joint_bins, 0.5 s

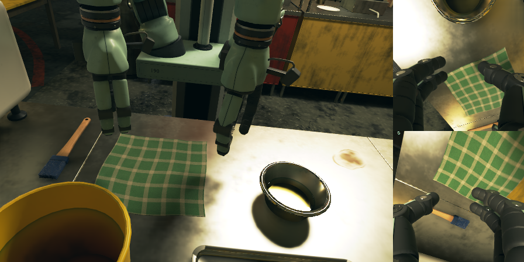R joints -16 47 -12 63 -38 88 -37, 711 -167 906, -1 0 -100, 92 39 -1, 57, tips 0 -47 177, 15 33 178, -15 33 178. L joints -26 56 -21 51 -31 95 142, 727 75 909, -1 1 -100, 92 -39 -1, 57, tips 0 47 177, 15 -32 178, -15 -32 178. Torso joints 380. Camera 1142 -2 1210, -80 1 -60, -5 99 9

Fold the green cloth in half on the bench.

131 157 117 97 140 130 185 61 128 133 128 128 126 128 128 126 128 121 159 117 101 145 128 201 61 128 122 127 128 129 128 128 129 128 128
